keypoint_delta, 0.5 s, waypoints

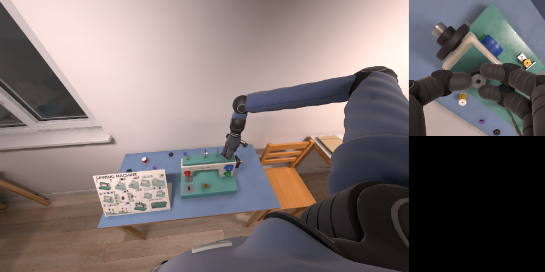R 164 713 533, -3 100 -5, -69 -6 -72, 8, tips 0 -18 158, 15 13 160, -15 13 160. Base. Head -20 45. Camera 1744, 0 71 70, 100 0 0

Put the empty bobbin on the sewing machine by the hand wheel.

R500506500494499495506500507t500503498i500496498m500496498 B500500500
